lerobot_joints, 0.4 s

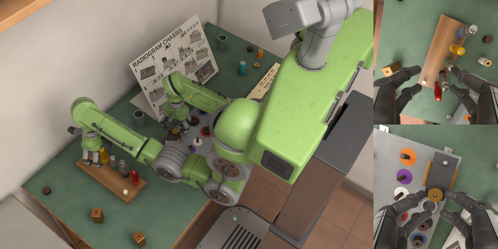R joints -27 1 27 89 109 160 118, 439 -14 124, 0 0 -100, 95 31 0, 31, tips 19 -24 147, 18 23 147, -18 15 144, -18 -15 144. L joints 10 2 68 39 127 139 -134, 551 282 184, 0 -1 -100, 33 -94 0, 50, tips 18 33 147, 18 -33 147, -18 -33 147, -18 33 147. Torso joints 823. Base. Camera -115 659 1341, 35 -47 -81, -79 -61 1
{"right_j1.pos": -27.2, "right_j2.pos": 0.7, "right_j3.pos": 27.2, "right_j4.pos": 89.3, "right_j5.pos": 109.0, "right_j6.pos": 160.4, "right_j7.pos": 118.1, "right_grip.pos": 25, "right_thumb_x.pos": 18.8, "right_thumb_y.pos": -24.2, "right_thumb_z.pos": 146.8, "right_index_x.pos": 18.4, "right_index_y.pos": 23.1, "right_index_z.pos": 146.7, "right_middle_x.pos": -18.4, "right_middle_y.pos": 14.8, "right_middle_z.pos": 143.9, "right_ring_x.pos": -18.4, "right_ring_y.pos": -14.9, "right_ring_z.pos": 144.0, "left_j1.pos": 10.2, "left_j2.pos": 1.8, "left_j3.pos": 67.8, "left_j4.pos": 38.7, "left_j5.pos": 127.3, "left_j6.pos": 138.7, "left_j7.pos": -133.8, "left_grip.pos": 40, "left_thumb_x.pos": 18.4, "left_thumb_y.pos": 33.1, "left_thumb_z.pos": 146.8, "left_index_x.pos": 18.4, "left_index_y.pos": -32.8, "left_index_z.pos": 146.7, "left_middle_x.pos": -18.4, "left_middle_y.pos": -32.8, "left_middle_z.pos": 146.7, "left_ring_x.pos": -18.4, "left_ring_y.pos": 32.8, "left_ring_z.pos": 146.7, "t1.pos": 822.7, "forward.pos": 0.0, "left.pos": 0.0, "turn_left.pos": 0.0}

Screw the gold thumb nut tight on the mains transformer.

{"right_j1.pos": -27.8, "right_j2.pos": -0.5, "right_j3.pos": 34.4, "right_j4.pos": 81.1, "right_j5.pos": 116.1, "right_j6.pos": 152.5, "right_j7.pos": 75.4, "right_grip.pos": 24, "right_thumb_x.pos": 18.8, "right_thumb_y.pos": -23.3, "right_thumb_z.pos": 146.8, "right_index_x.pos": 18.4, "right_index_y.pos": 23.4, "right_index_z.pos": 146.7, "right_middle_x.pos": -18.4, "right_middle_y.pos": 23.4, "right_middle_z.pos": 147.0, "right_ring_x.pos": -18.4, "right_ring_y.pos": -22.9, "right_ring_z.pos": 146.0, "left_j1.pos": 10.2, "left_j2.pos": 1.7, "left_j3.pos": 67.9, "left_j4.pos": 38.7, "left_j5.pos": 127.3, "left_j6.pos": 138.7, "left_j7.pos": -133.8, "left_grip.pos": 40, "left_thumb_x.pos": 18.4, "left_thumb_y.pos": 33.6, "left_thumb_z.pos": 146.5, "left_index_x.pos": 18.4, "left_index_y.pos": -33.0, "left_index_z.pos": 147.0, "left_middle_x.pos": -18.4, "left_middle_y.pos": -33.0, "left_middle_z.pos": 147.0, "left_ring_x.pos": -18.4, "left_ring_y.pos": 33.0, "left_ring_z.pos": 147.0, "t1.pos": 822.7, "forward.pos": 0.0, "left.pos": 0.0, "turn_left.pos": 0.0}
